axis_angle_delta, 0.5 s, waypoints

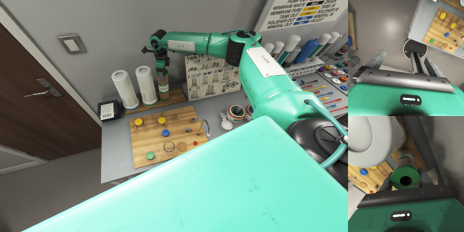R 730 -246 213, -1 0 -100, 85 -53 0, 67. L 403 299 549, 0 0 -100, 0 -100 0, 110. Base. Head -25 57. Camera 119 -30 750, 49 -24 -84, -43 -90 0

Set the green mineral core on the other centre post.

right position: -0.7 -0.9 2.6; gripper: 5.7
left position: 0.1 0.0 0.0
base: 0.0 0.0 0.0
head: 0.1 -0.1
